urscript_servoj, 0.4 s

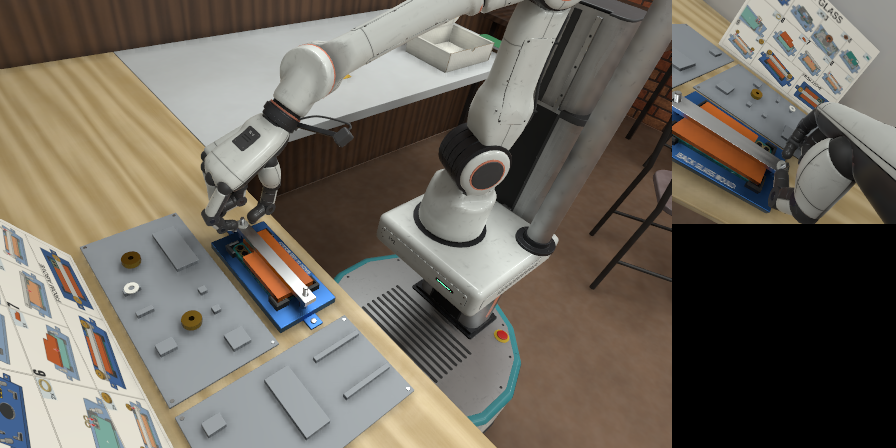R joints 26 -9 129 29 32 -62, 529 -137 42, 5 -1 -100, 100 -1 5, 9, tips 24 44 155, 25 86 157, 9 63 93, -15 59 82, -31 59 75. Torso joints 323. Base. Camera 837 396 616, -53 -52 -67, -77 63 12
servoj([0.4512, -0.1564, 2.2566, 0.5014, 0.5502, -1.0790])
rq_move(238)
set_thumb([0.024, 0.044, 0.155])
set_index([0.025, 0.086, 0.157])
set_middle([0.009, 0.063, 0.093])
set_ring([-0.015, 0.059, 0.082])
set_little([-0.031, 0.059, 0.075])
set_torso([0.323])
set_base([0.000, 0.000, 0.0000])

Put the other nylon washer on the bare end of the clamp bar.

servoj([0.4532, -0.1825, 2.2272, 0.4304, 0.6043, -1.0299])
set_thumb([0.024, 0.045, 0.155])
set_index([0.025, 0.088, 0.157])
set_middle([0.009, 0.061, 0.104])
set_ring([-0.014, 0.058, 0.090])
set_little([-0.030, 0.057, 0.080])
set_base([0.000, 0.000, 0.0001])
